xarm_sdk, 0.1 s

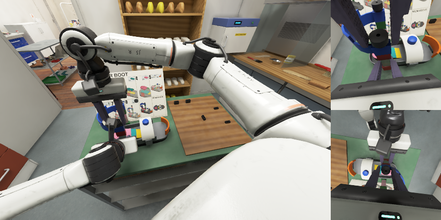R 472 -56 212, 0 0 -100, 39 92 0, 41. L 477 -58 94, 67 -25 -70, -34 -94 0, 27. Base. Head -35 42. Camera 139 -48 524, 61 -42 -67, -57 -82 0
right.set_servo_cartesian([471.8, -55.6, 212.4, 179.8, 0.1, 157.3])
right.set_gripper_position(270)
left.set_servo_cartesian([477.2, -57.6, 93.9, 180.0, -45.9, -20.0])
left.set_gripper_position(181)
base.move(0.0, 0.0, 0.0)
head.move(-34.7, 41.8)

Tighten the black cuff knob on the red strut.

right.set_servo_cartesian([471.7, -55.5, 212.6, 179.8, 0.1, 157.1])
right.set_gripper_position(4)
left.set_servo_cartesian([476.8, -57.6, 93.9, 180.0, -45.8, -20.0])
left.set_gripper_position(0)
base.move(-0.1, 0.0, 0.0)
head.move(-34.6, 41.8)
